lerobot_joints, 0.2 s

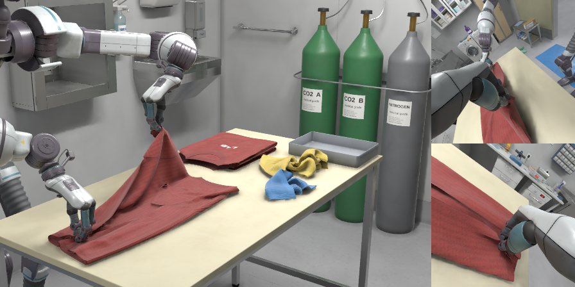R joints 101 55 -103 114 35 -59 79, 693 -211 25, -2 0 -100, 100 0 -2, 1, tips 20 47 155, 30 68 155, 5 68 156. L joints 96 66 -72 113 111 -68 -49, 592 230 222, 0 0 -100, 1 100 0, 0, tips 20 -49 153, 32 -60 154, 6 -63 154. Torso joints 470. Base. Camera 1918 -1256 764, -56 77 -29, 81 59 0
{"right_j1.pos": 101.4, "right_j2.pos": 54.8, "right_j3.pos": -103.3, "right_j4.pos": 113.5, "right_j5.pos": 35.5, "right_j6.pos": -59.3, "right_j7.pos": 78.7, "right_grip.pos": 1, "right_thumb_x.pos": 20.2, "right_thumb_y.pos": 46.8, "right_thumb_z.pos": 154.5, "right_index_x.pos": 29.7, "right_index_y.pos": 67.8, "right_index_z.pos": 155.0, "right_middle_x.pos": 5.3, "right_middle_y.pos": 67.9, "right_middle_z.pos": 155.8, "left_j1.pos": 96.2, "left_j2.pos": 66.2, "left_j3.pos": -71.9, "left_j4.pos": 113.2, "left_j5.pos": 111.1, "left_j6.pos": -68.4, "left_j7.pos": -49.3, "left_grip.pos": 0, "left_thumb_x.pos": 20.3, "left_thumb_y.pos": -49.1, "left_thumb_z.pos": 153.5, "left_index_x.pos": 32.2, "left_index_y.pos": -60.2, "left_index_z.pos": 154.3, "left_middle_x.pos": 5.6, "left_middle_y.pos": -63.1, "left_middle_z.pos": 154.4, "t1.pos": 469.7, "forward.pos": 0.0, "left.pos": 0.0, "turn_left.pos": 0.0}

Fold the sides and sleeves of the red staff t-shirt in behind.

{"right_j1.pos": 101.5, "right_j2.pos": 55.2, "right_j3.pos": -103.2, "right_j4.pos": 113.8, "right_j5.pos": 35.7, "right_j6.pos": -59.3, "right_j7.pos": 78.4, "right_grip.pos": 0, "right_thumb_x.pos": 24.5, "right_thumb_y.pos": 79.6, "right_thumb_z.pos": 141.6, "right_index_x.pos": 28.9, "right_index_y.pos": 48.8, "right_index_z.pos": 146.6, "right_middle_x.pos": 6.5, "right_middle_y.pos": 55.2, "right_middle_z.pos": 149.3, "left_j1.pos": 96.2, "left_j2.pos": 66.2, "left_j3.pos": -71.9, "left_j4.pos": 113.2, "left_j5.pos": 111.1, "left_j6.pos": -68.3, "left_j7.pos": -49.2, "left_grip.pos": 0, "left_thumb_x.pos": 24.2, "left_thumb_y.pos": -77.1, "left_thumb_z.pos": 142.1, "left_index_x.pos": 28.9, "left_index_y.pos": -43.0, "left_index_z.pos": 146.3, "left_middle_x.pos": 6.9, "left_middle_y.pos": -53.9, "left_middle_z.pos": 149.9, "t1.pos": 469.6, "forward.pos": 0.0, "left.pos": 0.0, "turn_left.pos": 0.0}
